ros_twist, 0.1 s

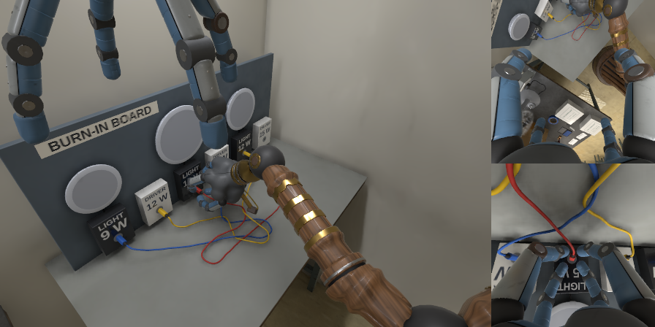R 868 76 59, 72 19 -67, 27 81 53, 28, tips 0 -24 179, 24 0 179, 0 24 179, -31 1 182. L 619 279 501, 0 0 -100, 0 -100 0, 195, tips 0 110 179, 110 0 179, 0 -110 179, -110 0 179. Camera 347 397 616, 57 -55 -60, -68 -73 2

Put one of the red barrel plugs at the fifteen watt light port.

right_twist: {linear: {x: -0.013, y: -0.002, z: -0.008}, angular: {x: 0.00, y: 0.00, z: 0.00}}
right_gripper: {position: 0.028}
right_thumb: {thumb_x: 0.000, thumb_y: 0.000, thumb_z: 0.000}
right_index: {index_x: 0.000, index_y: 0.000, index_z: 0.000}
right_middle: {middle_x: 0.000, middle_y: 0.000, middle_z: 0.000}
right_ring: {ring_x: 0.031, ring_y: -0.003, ring_z: -0.017}
left_twist: {linear: {x: 0.000, y: 0.000, z: 0.000}, angular: {x: 0.00, y: 0.00, z: 0.00}}
left_gripper: {position: 0.195}
left_thumb: {thumb_x: 0.000, thumb_y: 0.000, thumb_z: 0.000}
left_index: {index_x: 0.000, index_y: 0.000, index_z: 0.000}
left_middle: {middle_x: 0.000, middle_y: 0.000, middle_z: 0.000}
left_ring: {ring_x: 0.000, ring_y: 0.000, ring_z: 0.000}
